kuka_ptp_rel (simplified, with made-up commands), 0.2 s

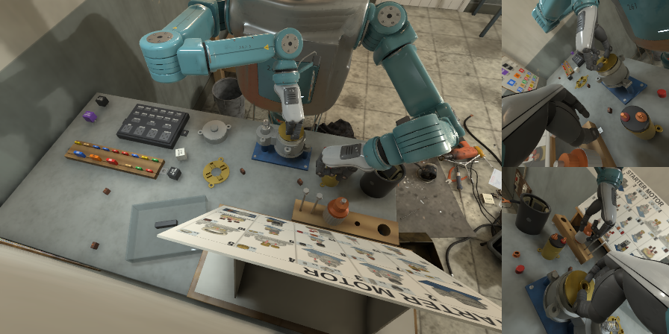R joints 112 7 -88 126 62 -94 98, 390 56 122, 0 0 -100, 94 35 0, 9, tips 18 30 107, 18 63 108, 6 45 63. L joints 74 37 -35 97 94 -99 -40, 513 177 134, 0 0 -100, 2 100 0, 14, tips 15 -26 124, 15 -68 125, 7 -43 74. Torso joints 183. Base. Camera 847 83 668, -49 -16 -85, -26 97 -4

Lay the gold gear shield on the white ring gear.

R: PTP_REL {A1 -0.24, A2 -0.09, A3 -0.29, A4 0.11, A5 -0.37, A6 0.01, A7 0.22}
R: GRIP(0.0)
L: GRIP(14.3)
